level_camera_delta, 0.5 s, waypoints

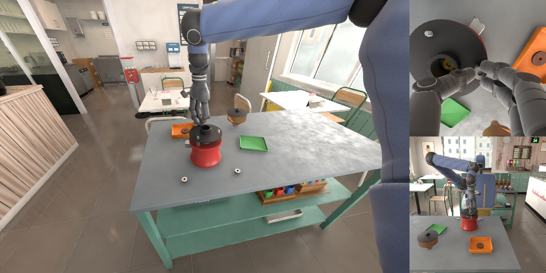R -22 307 578, 0 100 1, -53 -1 85, 6, tips 0 -15 176, 15 13 177, -15 15 178. Camera 1336, 0 57 82, 100 0 0

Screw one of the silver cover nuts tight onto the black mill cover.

R502492499500505500504t500498500i500503500m500502500
